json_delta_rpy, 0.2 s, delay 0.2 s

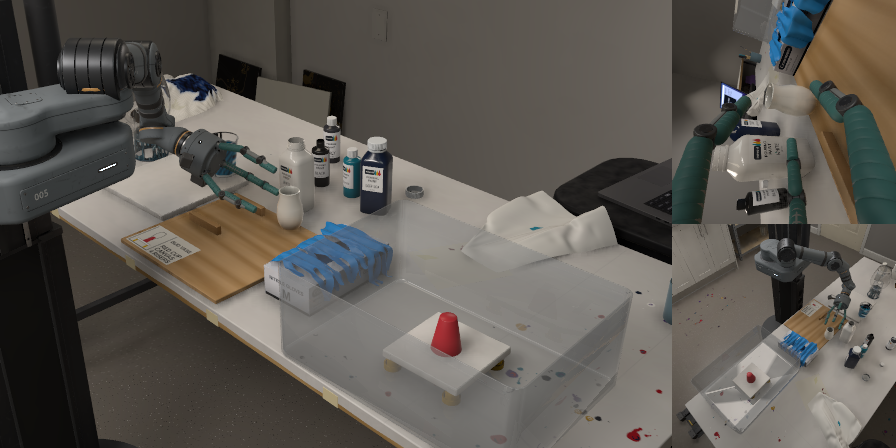R 126 524 87, 94 17 -29, 2 -88 -47, 93. Base. Camera 1265 -684 904, -54 69 -48, 79 62 0

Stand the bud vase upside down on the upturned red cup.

{"arm": {"position": {"x": 15.1, "y": 0.9, "z": -4.9}, "rotation": {"roll": 0.0, "pitch": 0.0, "yaw": 3.8}}}
